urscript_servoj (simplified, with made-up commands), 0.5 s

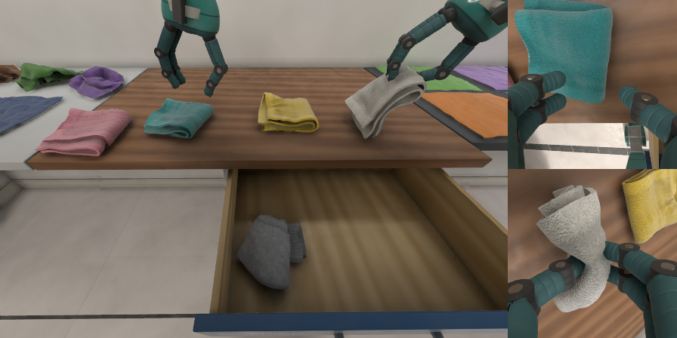R joints 52 54 -24 77 85 -84 -49, 562 -283 919, 18 46 -87, 31 81 49, 8, tips 0 -13 145, 12 12 146, -12 13 146. L joints 92 33 -80 67 -99 90 -51, 565 122 904, 5 22 -97, -23 -95 -23, 47, tips 0 33 145, 12 -32 146, -12 -32 146. Torso joints 480. Base. Head 0 45. Camera 189 0 1037, 71 0 -71, 0 -100 0
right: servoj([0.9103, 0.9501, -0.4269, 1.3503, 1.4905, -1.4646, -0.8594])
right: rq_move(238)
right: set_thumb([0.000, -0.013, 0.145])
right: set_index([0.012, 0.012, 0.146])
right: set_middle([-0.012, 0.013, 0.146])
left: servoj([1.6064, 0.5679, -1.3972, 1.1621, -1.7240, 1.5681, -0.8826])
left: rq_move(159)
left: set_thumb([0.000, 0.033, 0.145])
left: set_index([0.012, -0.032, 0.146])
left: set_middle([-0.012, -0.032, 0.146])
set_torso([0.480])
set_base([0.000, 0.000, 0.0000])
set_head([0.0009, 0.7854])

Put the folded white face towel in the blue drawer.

right: servoj([0.7029, 1.1183, -0.3316, 1.7391, 1.4392, -1.3585, -0.3727])
right: rq_move(255)
right: set_thumb([0.000, -0.001, 0.140])
right: set_index([0.012, 0.002, 0.142])
right: set_middle([-0.012, 0.002, 0.142])
left: servoj([1.6082, 0.5694, -1.3969, 1.1651, -1.7243, 1.5692, -0.8807])
left: rq_move(158)
left: set_thumb([0.000, 0.033, 0.146])
left: set_index([0.012, -0.031, 0.146])
left: set_middle([-0.012, -0.032, 0.147])
set_base([0.000, 0.000, -0.0003])
